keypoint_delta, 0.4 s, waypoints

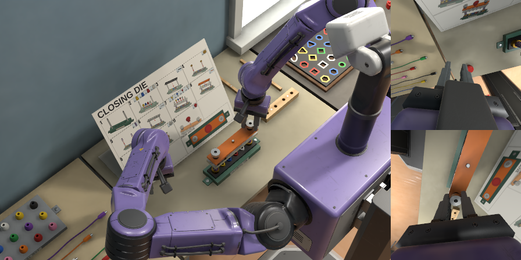R 131 1368 998, 0 100 0, -95 0 30, 26. L -138 1364 784, 0 100 0, 97 0 24, 26. Base. Camera 1496, -2 81 58, 100 2 0

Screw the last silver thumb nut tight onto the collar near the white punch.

R499500500466500497535500504 L500500500 B500500500
